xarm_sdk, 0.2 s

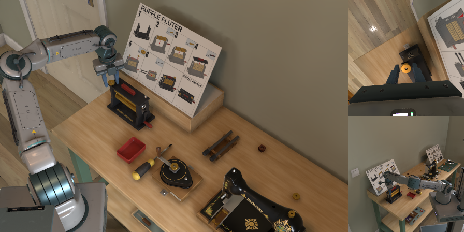R 611 -139 147, 1 0 -100, 35 -94 0, 35. Base. Camera -594 -313 1305, 66 -4 -75, -6 -100 0
arm.set_servo_cartesian([610.6, -139.4, 146.8, 179.9, -0.3, 20.5])
arm.set_gripper_position(272)
base.move(0.0, 0.0, 0.0)

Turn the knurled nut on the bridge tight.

arm.set_servo_cartesian([610.3, -139.7, 146.9, 180.2, 0.1, 14.1])
arm.set_gripper_position(273)
base.move(-0.1, 0.0, 0.0)
